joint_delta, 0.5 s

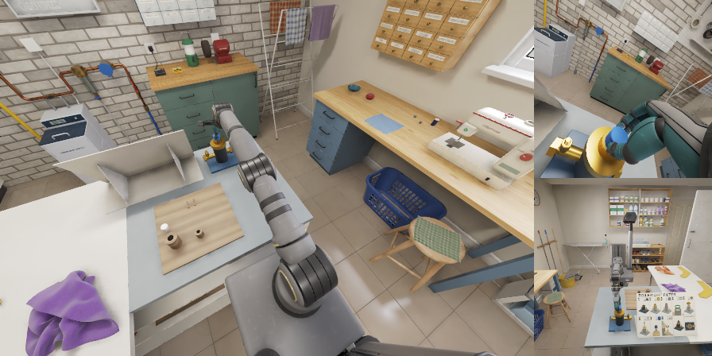R joints -3 63 -10 31 13 45 14, 742 31 171, 9 22 -97, 97 -23 4, 22, tips 14 23 104, 18 57 105, 3 57 105. Torso joints 577. Base. Head -26 50. Camera 9 125 695, 58 -28 -77, -44 -90 0

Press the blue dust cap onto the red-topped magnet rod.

R501506498483498516503485t500514496i500491498m500495499 B500500500 E500500
